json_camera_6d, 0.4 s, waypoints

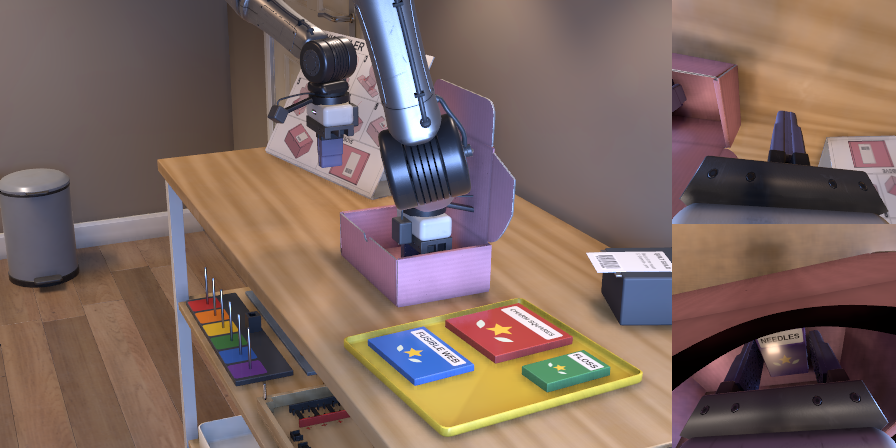R 137 75 1636, 1 94 34, 36 31 -88, 58. L -10 -112 1793, 2 94 34, -35 -31 88, 0. Base. Camera 645, -1 -94 -34
{"right": {"position": [0.137, 0.075, 1.636], "rotation": [0.933, -0.135, 0.335, 0.361, 0.311, -0.879], "gripper": 0.058}, "left": {"position": [-0.010, -0.112, 1.793], "rotation": [-0.935, 0.135, -0.328, -0.355, -0.311, 0.882], "gripper": 0.000}, "base": [0.000, 0.000, 0.000]}

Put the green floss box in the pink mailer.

{"right": {"position": [0.140, 0.013, 1.607], "rotation": [0.933, -0.134, 0.334, 0.360, 0.312, -0.879], "gripper": 0.058}, "left": {"position": [-0.010, -0.113, 1.793], "rotation": [-0.935, 0.135, -0.328, -0.355, -0.311, 0.882], "gripper": 0.000}, "base": [0.000, 0.000, 0.000]}
